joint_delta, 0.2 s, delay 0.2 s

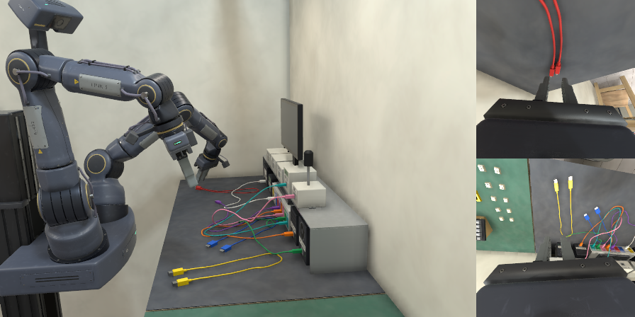R joints -104 17 -122 103 5 64 -34, 397 -308 274, 30 6 -95, -21 98 0, 20. L joints -12 56 -71 84 9 60 99, 392 515 53, -38 33 -86, -65 -76 0, 24. Torso joints 455. Base. Camera 448 -1214 521, 7 97 -22, 100 -8 -4

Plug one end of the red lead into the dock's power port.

L488516510505505492512489 B500500500
